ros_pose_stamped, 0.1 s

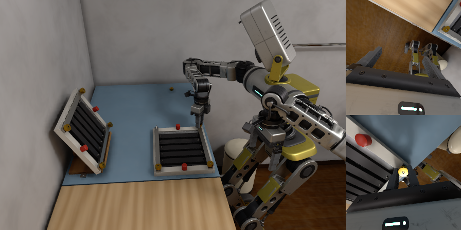R 304 -169 45, 0 0 -100, -78 -63 0, 23. L 300 299 222, 0 0 -100, -7 -100 0, 110. Base. Camera 805 870 818, -28 -80 -53, -94 33 0
right_pose: {position: {x: 0.3042, y: -0.1685, z: 0.0450}, orientation: {x: -0.902, y: 0.433, z: -0.002, w: 0.000}}
right_gripper: {position: 0.0235}
left_pose: {position: {x: 0.2999, y: 0.2995, z: 0.2221}, orientation: {x: 0.999, y: -0.034, z: 0.002, w: 0.001}}
left_gripper: {position: 0.1100}
base: {forward: 0.0000, left: 0.0000, turn_left: 0.000}

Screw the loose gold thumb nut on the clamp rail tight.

right_pose: {position: {x: 0.3042, y: -0.1685, z: 0.0450}, orientation: {x: -0.899, y: 0.437, z: -0.002, w: 0.000}}
right_gripper: {position: 0.0385}
left_pose: {position: {x: 0.3000, y: 0.2994, z: 0.2222}, orientation: {x: 0.999, y: -0.034, z: 0.002, w: 0.001}}
